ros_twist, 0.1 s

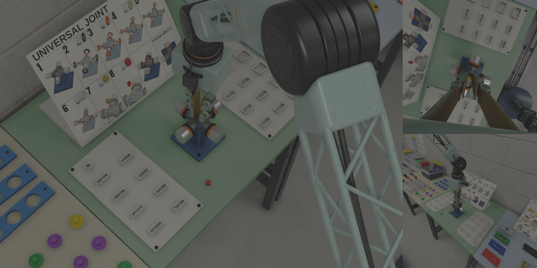R 810 -360 139, 0 0 -100, -98 -19 0, 15. Base. Camera 293 255 1359, 33 -40 -86, -74 -68 3

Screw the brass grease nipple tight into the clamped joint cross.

twist: {linear: {x: -0.001, y: 0.000, z: 0.007}, angular: {x: 0.00, y: 0.00, z: -1.45}}
gripper: {position: 0.013}
cmd_vel: {linear: {x: 0.000, y: 0.000}, angular: {z: 0.00}}
